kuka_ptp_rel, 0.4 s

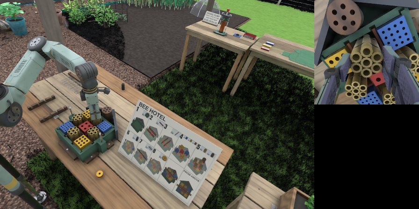R joints -35 110 72 124 64 93 -63, 535 -193 147, 1 0 -100, -49 -87 -1, 49. Torso joints 609. Base. Camera 207 -785 821, 61 41 -68, 63 -77 10

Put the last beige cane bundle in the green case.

PTP_REL {A1 0.10, A2 -1.52, A3 3.51, A4 1.99, A5 3.22, A6 -2.47, A7 -0.74}
GRIP(43.0)
